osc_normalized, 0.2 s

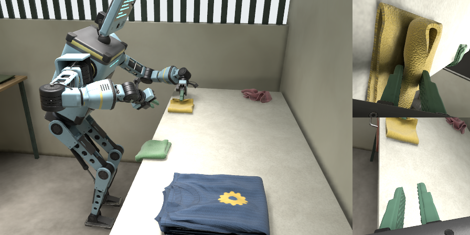R 451 -275 979, 39 74 -55, 81 0 58, 20. L 545 142 844, -1 -80 -60, -2 -60 80, 25. Base. Camera 722 -1649 1540, -11 90 -41, 99 12 0

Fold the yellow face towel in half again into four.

[0.000, 0.000, 0.000, 0.000, 0.000, 0.000, 0.64, 0.000, 0.011, 0.016, 0.000, 0.000, 0.000, 0.45, 0.000, 0.000, 0.000]
